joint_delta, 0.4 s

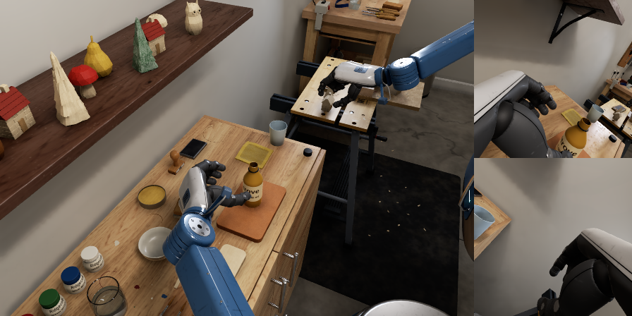R joints 63 95 -91 139 -3 -53 87, 585 -482 110, 44 -19 -88, 89 -3 45, 27, tips 22 32 177, 22 101 178, 9 62 105, -14 57 94, -31 55 85. L joints 44 54 -52 101 120 -39 6, 695 120 157, -29 -82 -50, -91 40 -12, 85, tips 21 -13 176, 30 -120 178, 5 -120 178, -18 -121 173, -39 -124 155. Torso joints 395. Camera 389 727 835, 32 -68 -66, -90 -43 0

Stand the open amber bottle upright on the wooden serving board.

R500500500500501500499499t500500500i500499500m500500500r500500500l501500500 L576528473525419468579505t500502500i500498500m500498500r500498500l500498500
